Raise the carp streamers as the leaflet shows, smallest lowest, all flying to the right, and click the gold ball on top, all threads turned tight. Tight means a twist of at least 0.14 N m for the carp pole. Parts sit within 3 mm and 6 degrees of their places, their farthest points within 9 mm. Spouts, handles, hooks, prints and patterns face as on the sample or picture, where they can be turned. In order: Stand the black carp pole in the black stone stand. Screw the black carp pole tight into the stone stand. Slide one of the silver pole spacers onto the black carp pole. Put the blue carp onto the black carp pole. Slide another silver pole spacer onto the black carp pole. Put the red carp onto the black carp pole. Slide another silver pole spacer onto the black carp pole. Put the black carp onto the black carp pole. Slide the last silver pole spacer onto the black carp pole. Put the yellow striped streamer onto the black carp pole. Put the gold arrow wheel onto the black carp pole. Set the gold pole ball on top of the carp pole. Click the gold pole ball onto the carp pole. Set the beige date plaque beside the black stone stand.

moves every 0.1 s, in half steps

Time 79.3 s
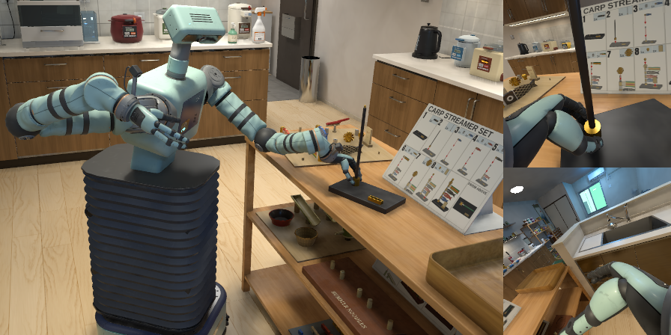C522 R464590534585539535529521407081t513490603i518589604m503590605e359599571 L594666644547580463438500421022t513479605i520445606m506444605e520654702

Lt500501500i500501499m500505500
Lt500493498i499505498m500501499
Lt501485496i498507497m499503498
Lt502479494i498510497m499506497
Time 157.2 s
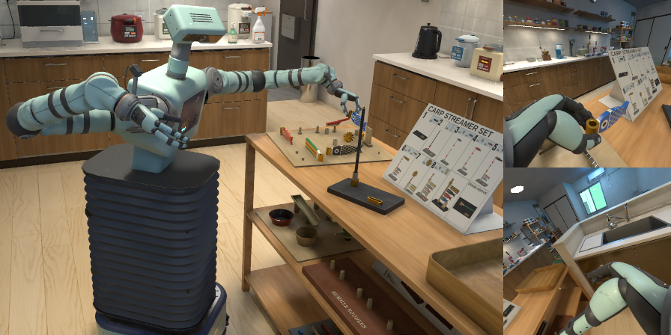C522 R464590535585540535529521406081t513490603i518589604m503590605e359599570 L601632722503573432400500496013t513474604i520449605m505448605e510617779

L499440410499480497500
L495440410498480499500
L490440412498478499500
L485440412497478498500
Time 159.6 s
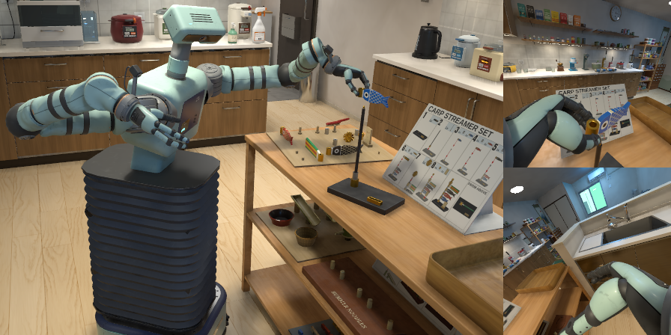C522 R464590534585540535529521407081t513490603i518589604m503590605e359599571 L590592647528566431406504466013t512475604i520449605m505448605e540600733

hold
hold
L504504493497498501500
L509512484495498504500t502485495
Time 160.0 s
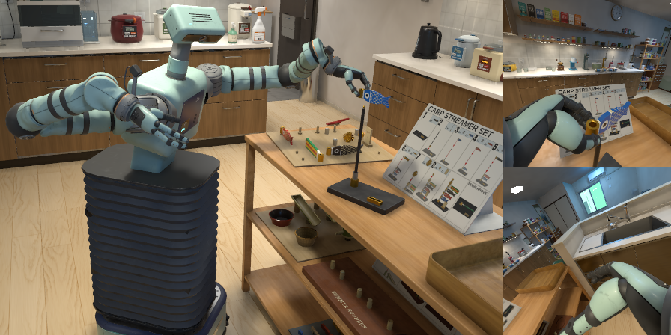C522 R464590534585540535529521406081t513490603i518589604m503590605e359599571 L591593645528566430406503465013t512475604i520449605m505448605e540600732

L511520481494500503500
L509522484494500503500
L505522491
L500522500
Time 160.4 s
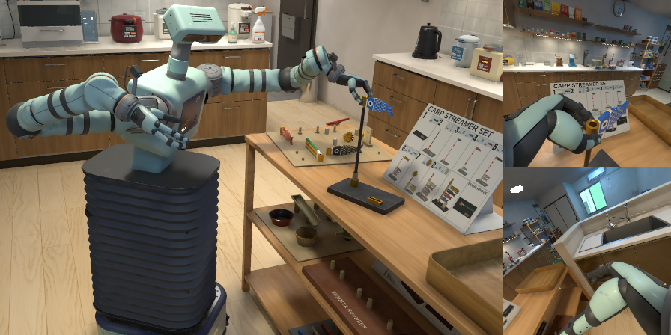C522 R464590534585540535529521407081t513490603i518589604m503590605e359599571 L593599642526564428406499465013t513474604i520449605m505448605e540603729

L496522503
L498520503
L498524503
L498534503500498500500
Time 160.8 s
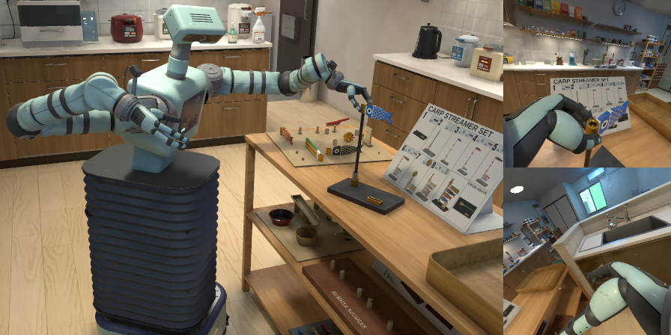C522 R464590534585540535529521407081t513490603i518589604m503590605e359599571 L593605642527564428406499465013t513474604i520449605m505448605e540607731

L499554502500494500500
L499576502500492500500
L496586503498492499500
L496590503498492499500
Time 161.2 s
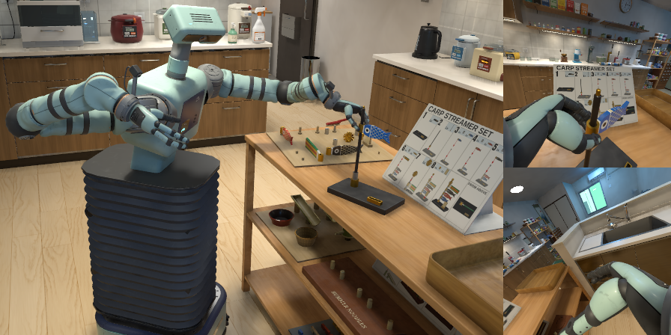C522 R464590534585540535529521407081t513490603i518589604m503590605e359599571 L593619642530564429408500460013t513474604i520449605m505448605e539616732

L496592503500492500500
L497592501500492500500e489548499
L499592502500492500500e488544498
L496586503500492500500
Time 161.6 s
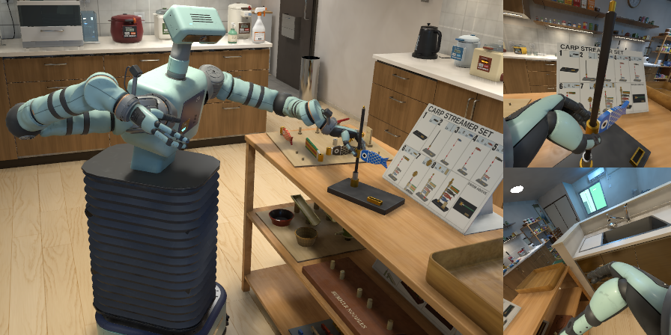C522 R464590534585540535529521407081t513490603i518589604m503590605e359599571 L593643642535564432411499454013t513474604i520449605m505448605e536628732

L496568503500494500500e483548490
L499550502500496500500e483548490
L498532503
L498520503
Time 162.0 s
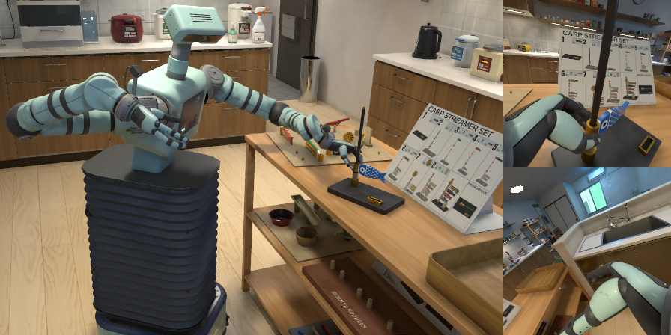C522 R464590534585540535529521407081t513490603i518589604m503590605e359599571 L593654642537564433412500452013t513474604i520449605m505448605e533637730

L498508503
hold
L499498502
hold
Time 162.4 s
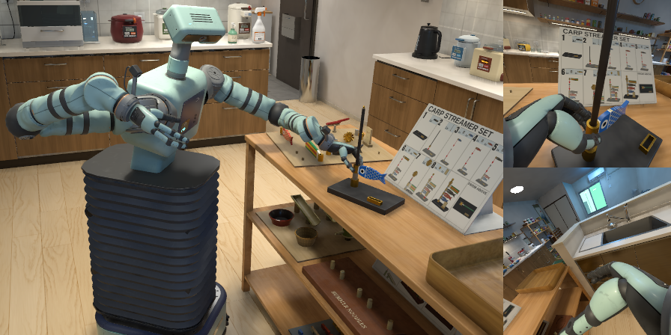C522 R464590534585539535529521407081t513490603i518589604m503590605e359599571 L593655642537564433412500452013t513474604i520449605m506448605e533637730

hold
L499498502500502500500
L499498502500506500500
L499496502500506500500
L499496502498506499500
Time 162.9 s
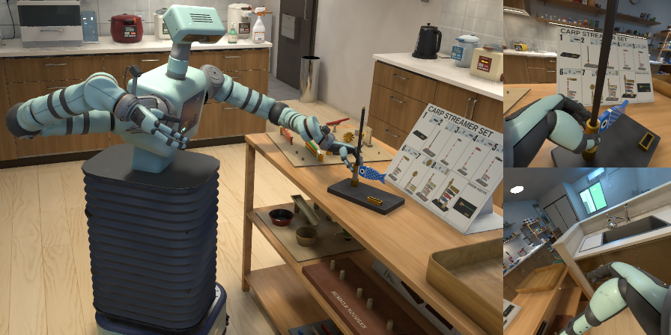C522 R464590534585540535529521407081t513490603i518589604m503590605e359599571 L593655642535564432411500454013t513474604i520449605m506448605e533637731

hold
L498498503500502500500
hold
hold
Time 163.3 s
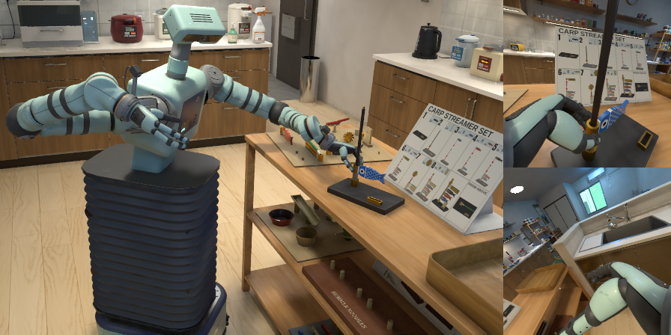C522 R464590534585540535529521407081t513490603i518589604m503590605e359599571 L593655642533564431410500456013t513474604i520449605m506448605e533637732

Lt500488497i499504499m499506498
Lt500496499i500501499m500502499
Lt500501500i500499500m500499500
Lt500501500i500499500
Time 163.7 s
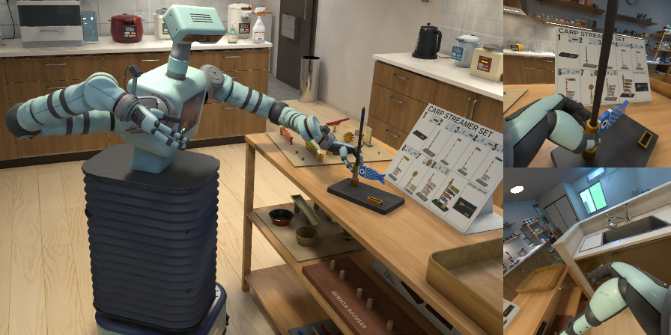C522 R464590534585540535529521407081t513490603i518589604m503590605e359599571 L593655642533564431410500456015t513476605i520448605m505447605e533637732

Lt500502500i500498500m500498500
Lt500502500i500498500m500498500
L499496502t500504500i500495500m500496500
Lt500503500m500496500
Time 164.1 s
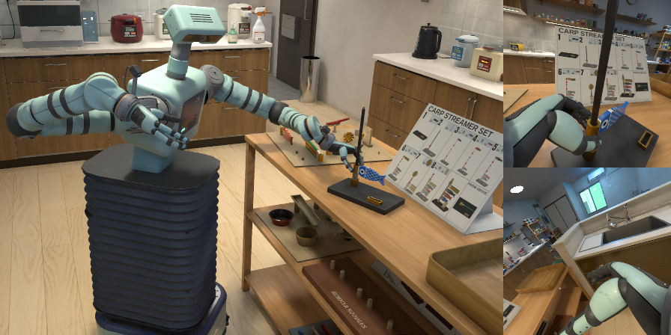C522 R464590534585540535529521407081t513490603i518589604m503590605e359599571 L593655642533564431410500456021t513478605i520445605m505444605e533637732

hold
hold
L498496503t500502500i500498500m500498500
L494492510t500503500i500496500m500497500
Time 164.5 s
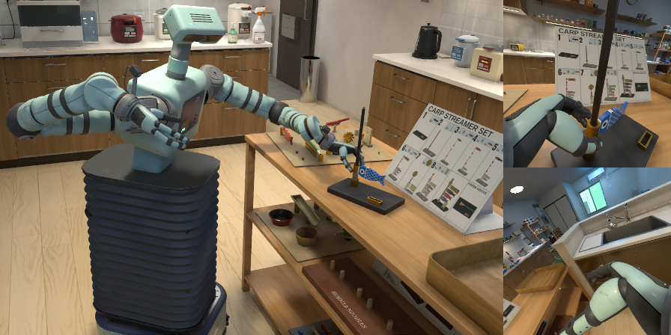C522 R464590534585540535529521407081t513490603i518589604m503590605e359599571 L593655642533564431410500456027t513481605i520441605m505441605e533637732

L489486519
L484476532
L480470544
L481474538
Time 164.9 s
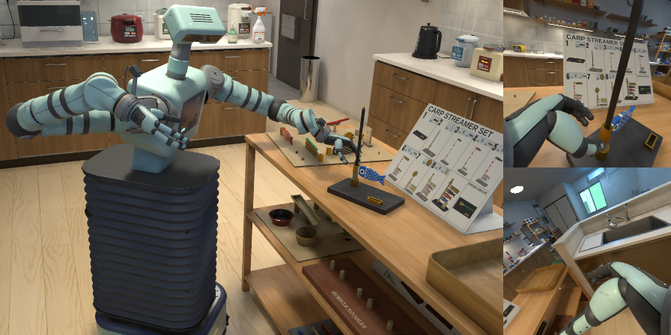C522 R464590534585539535529521407081t513490603i518589604m503590605e359599571 L589650650534564431410500456032t513483605i520438605m506439605e532636739

L486482524
L493490512
hold
hold
hold
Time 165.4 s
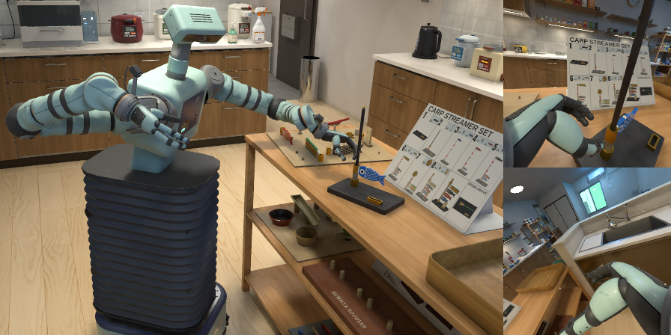C522 R464590534585540535529521407081t513490603i518589604m503590605e359599571 L588649652533564431410500456032t513483605i520438605m506439605e531635742

L498494512500498500500t500499500i500501500m500501500
L495492529500494500500e497492519
L495488554500490500500e490488538
L494484577500486500500e483486555
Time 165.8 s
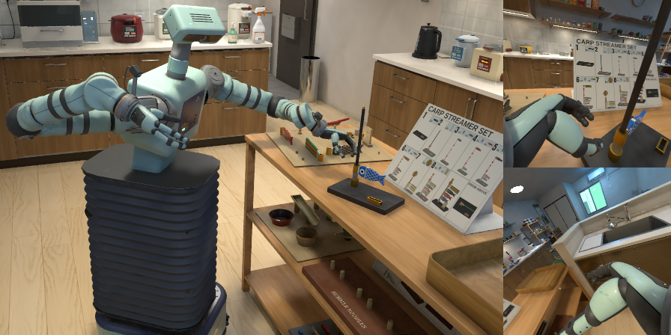C522 R464590534585540535529521407081t513490603i518589604m503590605e359599571 L588648656536564432412500453030t513482605i520439605m505439605e530633746

L494484593502488501500
L496488601502490501500
L503494605502494501500
L505500606503498502500e454458582
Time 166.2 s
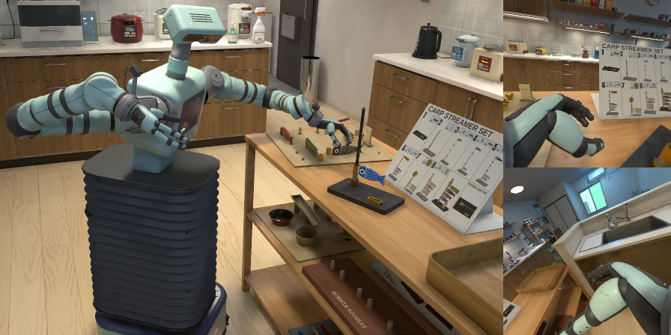C522 R464590534585539535529521407081t513490603i518589604m503590605e359599571 L587645679541565436416500446030t513482605i520439605m505440605e522628763

L508506605503500502500e450450578
L508510605503502502500e447446571
L509514603505504503500
L509516603505504503500
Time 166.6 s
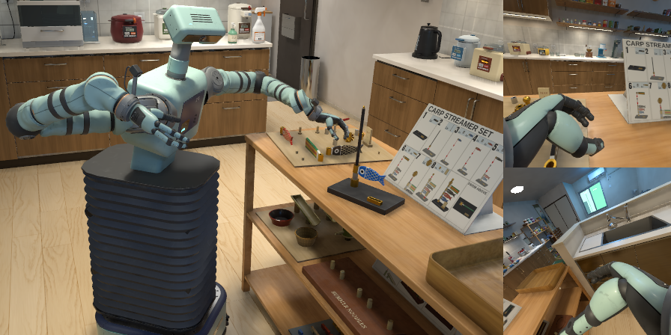C522 R464590535585540535529521407081t513490603i518589604m503590605e359599570 L589648703539568437415500447030t513482605i520439605m505440605e511617779

L507518602503504502500
L505520601503504502500
L501522601505500503500
L496522601505498503500
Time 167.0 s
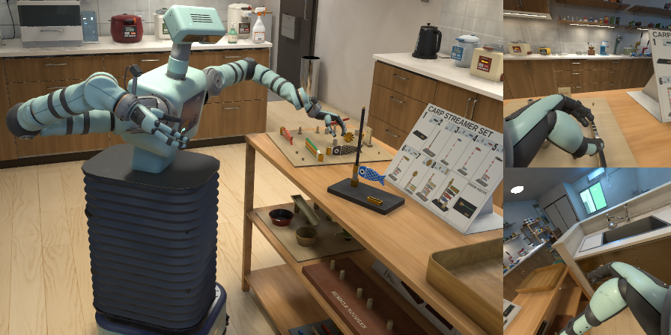C522 R464590535585540535529521407081t513490603i518589604m503590605e359599570 L591653725536570439414500449030t513482605i520439605m505440605e500605787

L492524601503494502500
L487522598503490502500
L482518591503488502500
L480516578503486502500
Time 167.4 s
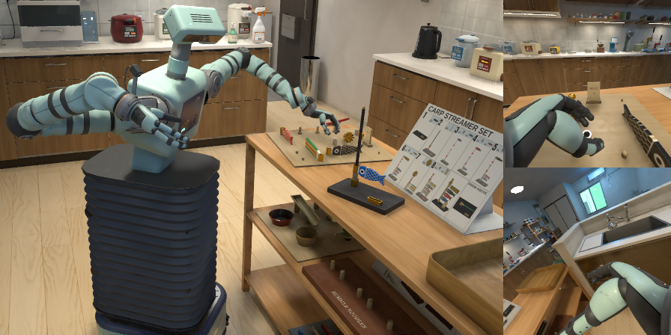C522 R464590535585540535529521406081t513490603i518589604m503590605e359599570 L588659747538572443417500444030t513482605i520439605m505440605e493595789

L484512557503488502500
L490506535502492501500
L494500515
hold
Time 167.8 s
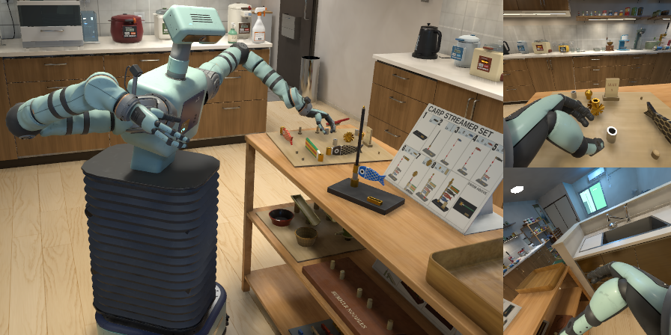C522 R464590535585540535529521406081t513490603i518589604m503590605e359599570 L586661756541574446421500439030t513482605i520439605m505440605e491591789

hold
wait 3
L497496498
hold
hold
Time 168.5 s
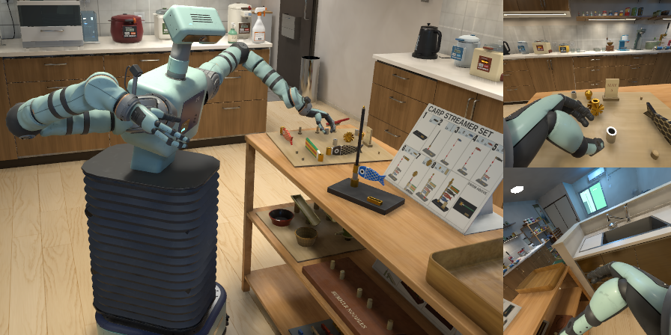C522 R464590535585540535529521406081t513490603i518589604m503590605e359599570 L586661755541574446421500439030t513482605i520439605m505440605e491591789

hold
L505508491
L514518483
L520526477
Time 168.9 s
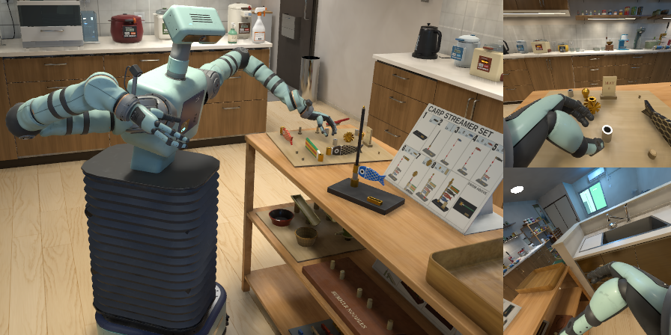C522 R464590535585540535529521406081t513490603i518589604m503590605e359599570 L588663754541574446421500439030t513482605i520439605m505440605e492596790

L523528471e522556498
L518524476
L511514483
L505504491
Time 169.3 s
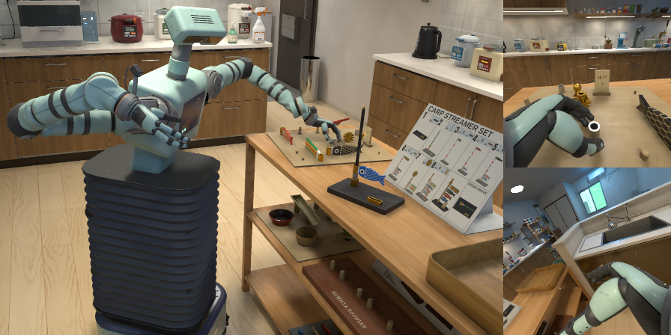C522 R464590535585540535529521406081t513490603i518589604m503590605e359599570 L592669748541574446421500439030t513482605i520439605m505440605e496606789

hold
hold
Lt500497500i500503500m500502500
Lt500495500i500505500m500505500
Lt500495500i500505500
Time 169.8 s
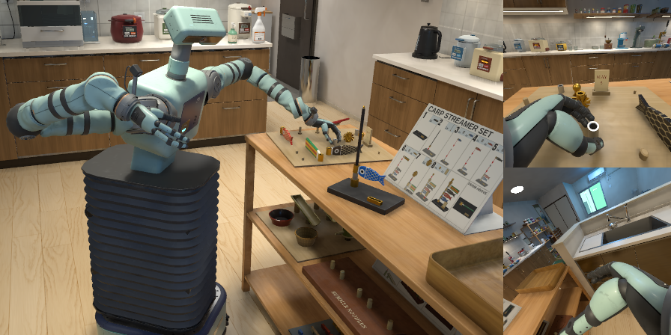C522 R464590535585540535529521406081t513490603i518589604m503590605e359599570 L592669748541574446421500439025t513479605i520442605m505442605e496607789

Lt500495500i500505500m500505500
Lt500496500i500505500m500505500
Lt500496500i500505500m500505500
Lt500496500i500505500m500505500
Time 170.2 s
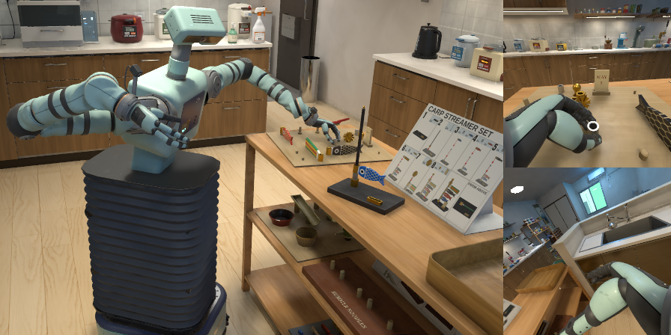C522 R464590535585540535529521406081t513490603i518589604m503590605e359599570 L592669748541574446421500439015t513475605i520447606m505447605e496607789

Lt500499500i499501500m500501500
Lt500494498i499502499m500501499
Lt500493498
Lt500492498i500504499m500503499
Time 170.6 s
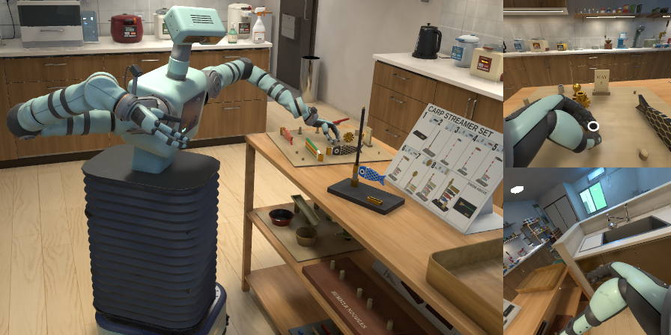C522 R464590535585540535529521406081t513490603i518589604m503590605e359599570 L592669748541574446421500439013t513474605i520448605m506448605e496607789

Lt500494498
hold
Li499504499
hold
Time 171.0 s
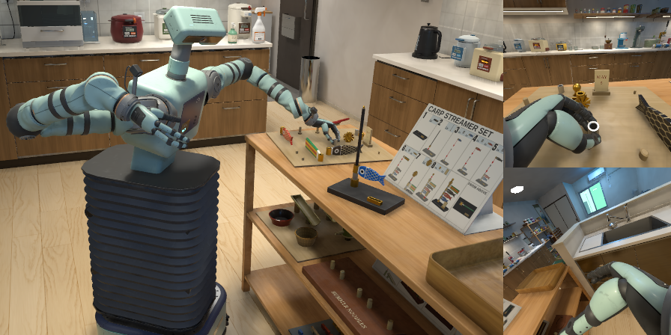C522 R464590535585540535529521406081t513490603i518589604m503590605e359599570 L592669748541574446421500439013t513474604i521448606m506448605e496607789

L497494501
L497484501
L497468496
L498448487500504500500
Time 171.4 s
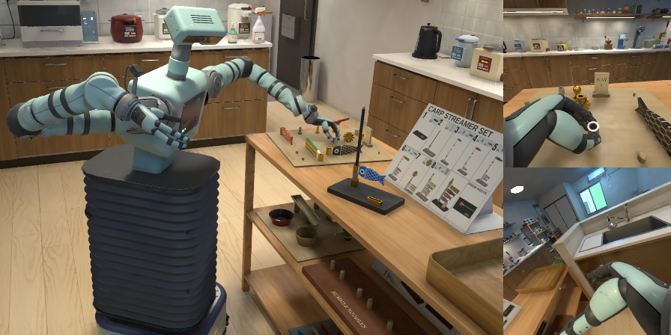C522 R464590535585540535529521406081t513490603i518589604m503590605e359599570 L592666748541574446421500439013t512474604i520449606m506449605e496604789

L499434472500508500500
L500432447500514500500
L502436426500518500500
L503438417500520500500t502493499
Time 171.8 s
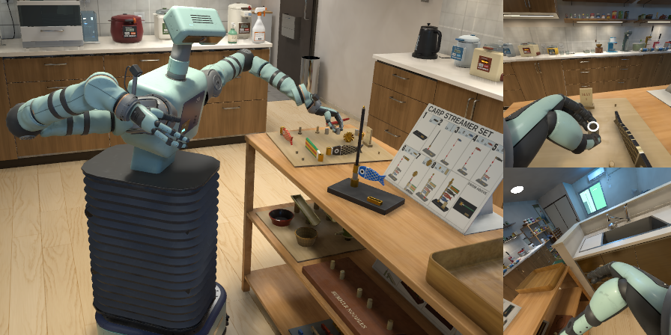C522 R464590535585540535529521406081t513490603i518589604m503590605e359599570 L592654739537574443416500445013t512474604i520449606m506449605e497598788

L502438414500520500500
L502434414500518500500
L502432414500516500500e537508479
L501432416500512500500e541512475
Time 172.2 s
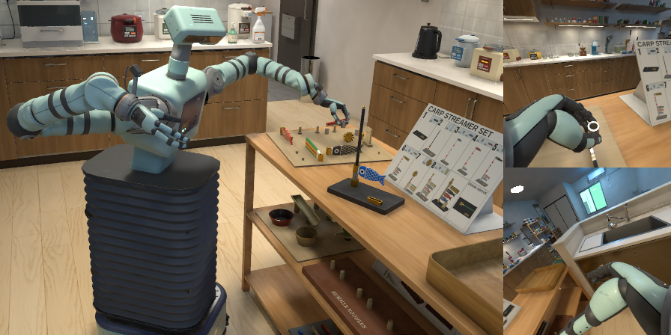C522 R464590535585540535529521406081t513490603i518589604m503590605e359599570 L593639718528574439409500459013t513474605i520448606m506449605e504600784

L501432416502510501500e551520466
L503434417502508501500e554514461
L503430417502508501500e555506455
L500428418503506499500
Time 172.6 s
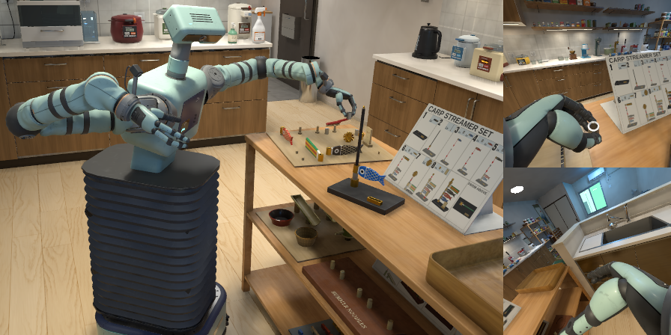C522 R464590535585540535529521406081t513490603i518589604m503590605e359599570 L594624699523576439406500465013t513474605i520448606m506449605e516603776

L500430418501506498500
L498430417500508500500
L497434416502510501500
L497436414503514499500
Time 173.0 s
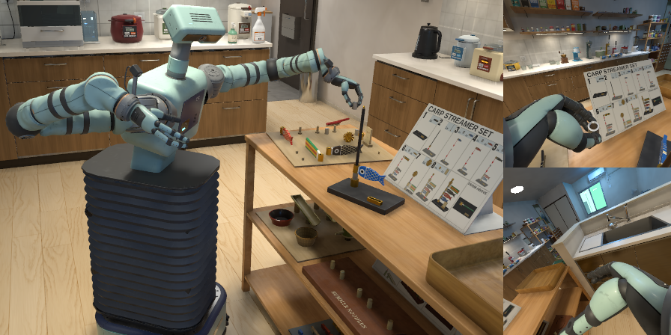C522 R464590535585540535529521406081t513490603i518589604m503590605e359599571 L594610680519577439404500471013t513474605i520448606m506449605e528601762

L497438414503516499500
L496440413500518500500
L496442413500522500500
L495450419500522500500
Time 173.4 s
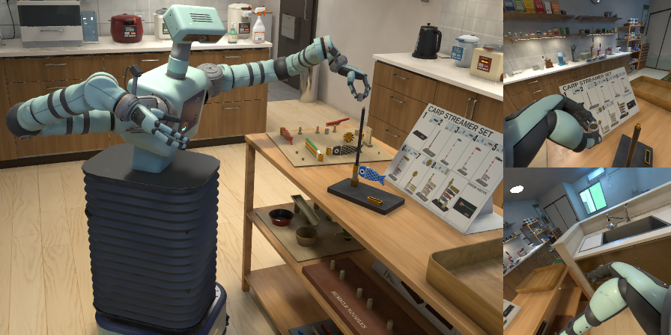C522 R464590534585540535529521406081t513490603i518589604m503590605e359599571 L593597660509578438401500485013t513474605i520448606m506449605e536596744

L493458430498520499500
L495468451499514497500t500494498
L497480473499510497500
L499490490
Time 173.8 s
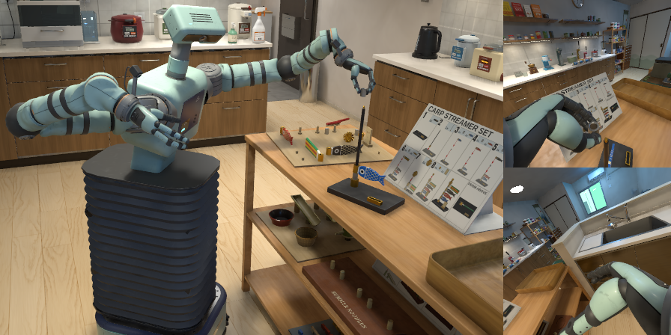C522 R464590534585540535529521407081t513490603i518589604m503590605e359599571 L593591649503578438400500496013t513474605i520448606m506449605e539593734

hold
hold
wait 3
L497496505
L499496506
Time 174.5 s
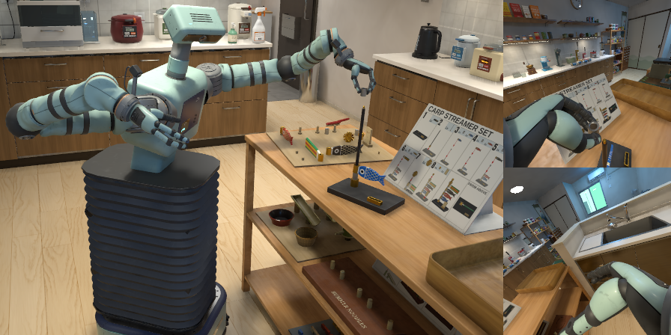C522 R464590534585540535529521407081t513490603i518589604m503590605e359599571 L593590648502578437400501497013t513474604i520448606m506449605e539593734

hold
hold
hold
L498504492499500502500
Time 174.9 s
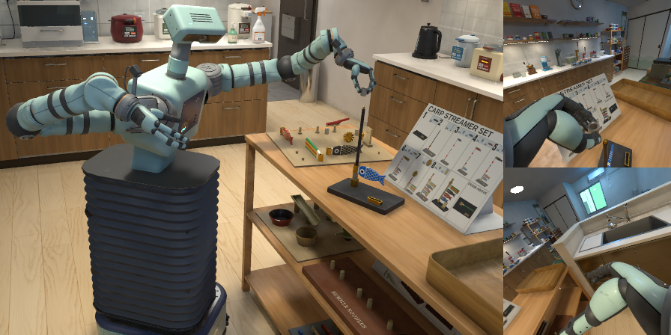C522 R464590534585540535529521407081t513490603i518589604m503590605e359599571 L593591648502578437400500497013t513474604i520448606m506449605e539593734

L498512483497500501500
L498520478497500501500
L498524478497500501500
L498522487
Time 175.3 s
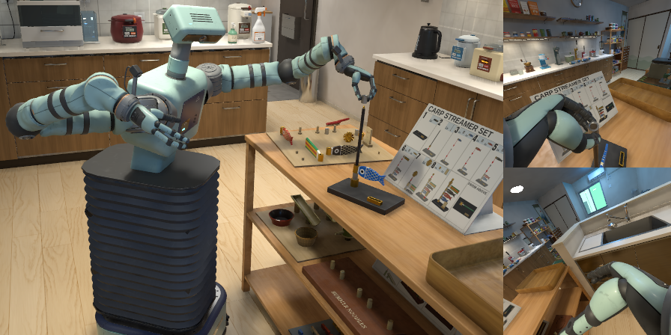C522 R464590534585540535529521407081t513490603i518589604m503590605e359599571 L593596643501577436400499497013t513474604i520448606m506449605e540596731

L497522498498500499500
L496520503
L498518503
L498522503
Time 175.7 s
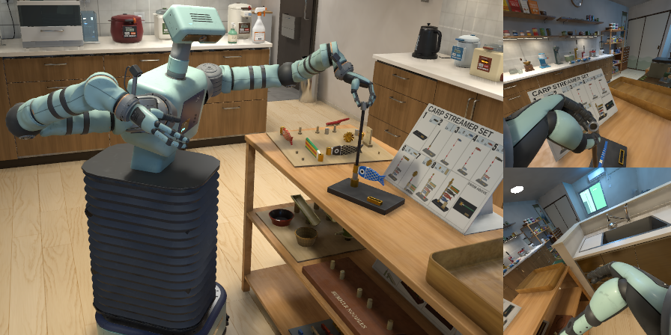C522 R464590534585540535529521407081t513490603i518589604m503590605e359599571 L593600643502576435400500497013t513474604i520448606m506449605e540599732

L499526502
L499540502
L496560503
L496574503
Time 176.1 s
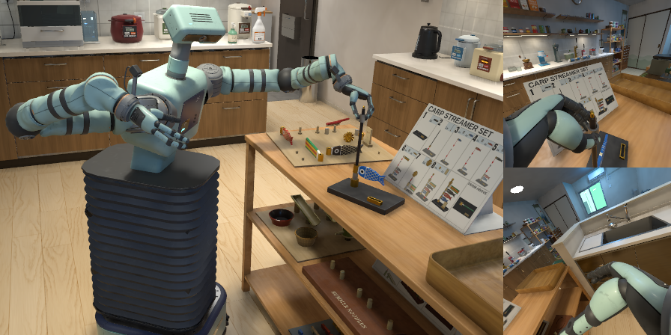C522 R464590534585540535529521407081t513490603i518589604m503590605e359599571 L593612643502576436400500497013t513474604i520448606m506448605e540605734

L498582503
L498586503
L496588503
L496584503
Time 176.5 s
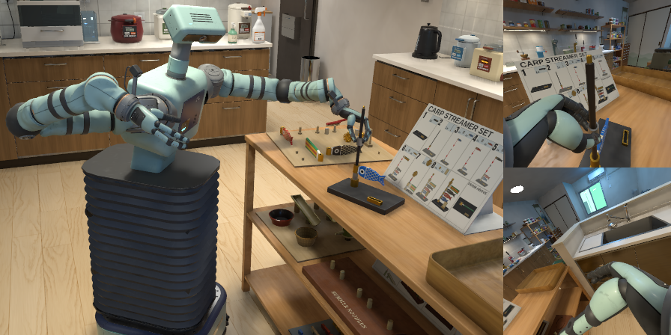C522 R464590534585540535529521407081t513490603i518589604m503590605e359599571 L593632643502576435400500497013t513474604i520448606m506448605e538616736

L496578503
L496562503
L496544503m499504498
L496528503
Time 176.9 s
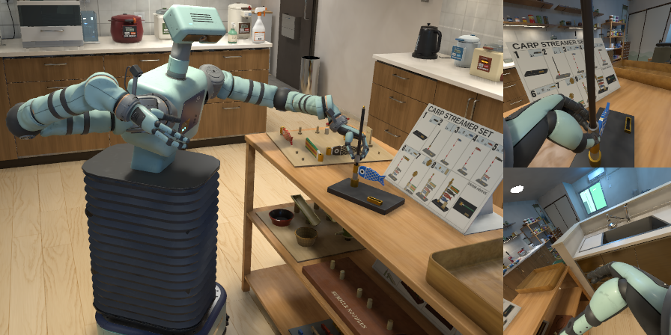C522 R464590534585540535529521407081t513490603i518589604m503590605e359599571 L593645643502576435400500497013t513473604i520448606m505448605e536624737

L497518501
hold
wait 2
Lt500498499i500502499m500502499
Lt500501500i500501500m500501500
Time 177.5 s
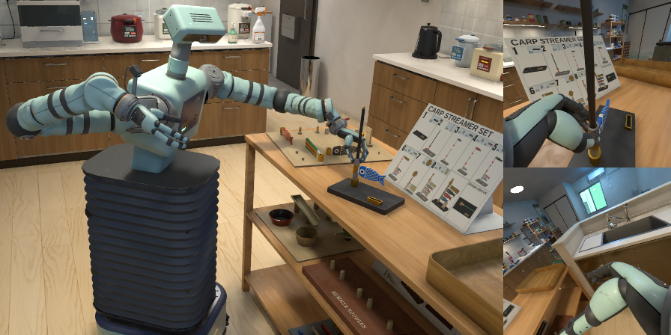C522 R464590534585540535529521407081t513490603i518589604m503590605e359599571 L593647643502576435400500497013t513473604i521448606m505449605e536626737

Li500499500m500499500
Lt500502500i500498500m500498500
Lt500502500i500498500m500498500
Lt500503500i500497500m500497500
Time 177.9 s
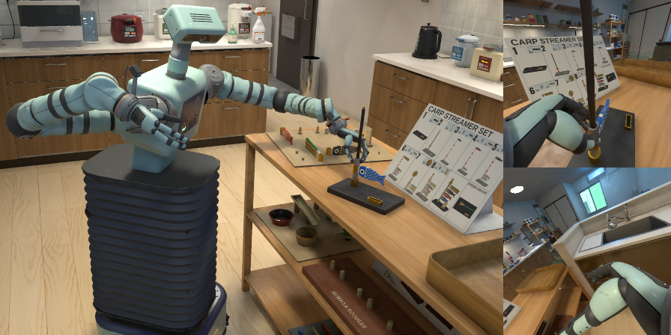C522 R464590534585540535529521407081t513490603i518589604m503590605e359599571 L592647643502576435400500497017t513475604i521445606m505446605e536626737

Lt500506500i499493500m500493500
Lt500506500
Li499497499
hold
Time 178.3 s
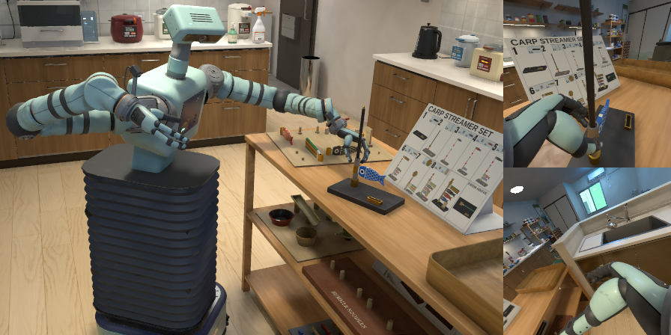C522 R464590534585540535529521407081t513490603i518589604m503590605e359599571 L592647643502576435400500497029t513481604i520439605m505440605e536626737

hold
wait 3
L499494506
L498490515
L497482530
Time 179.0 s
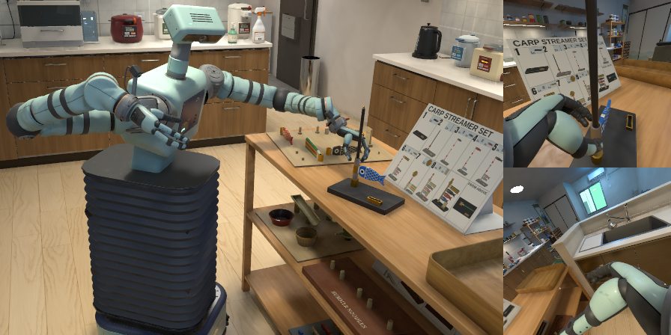C522 R464590534585540535529521407081t513490603i518589604m503590605e359599571 L592646645502576436400500497030t513482604i520440605m505439605e535625738

L498472545
L498470545
L497478535
L498486520
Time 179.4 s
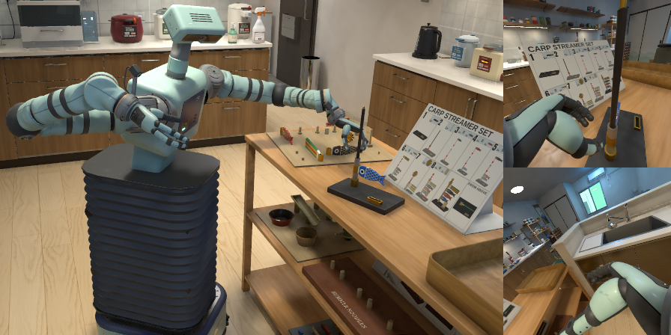C522 R464590535585539535529521407081t513490603i518589604m503590605e359599571 L592641653502576435400500497030t513482604i520440605m505439605e534622745

L500494509
Le502492501
hold
hold
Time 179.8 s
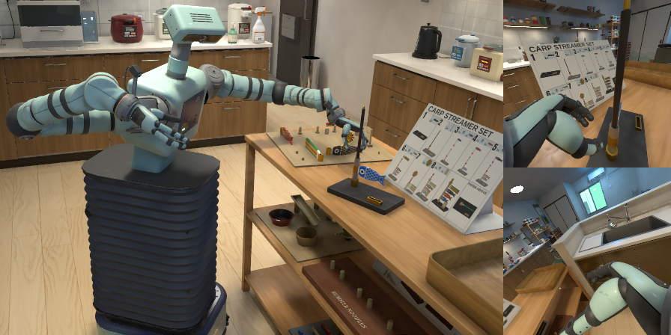C522 R464590534585540535529521407081t513490603i518589604m503590605e359599571 L592641653502576435400500497030t513482604i520440605m505439605e534621746

hold
Le499520493
L499496502e493552480
Le488574468
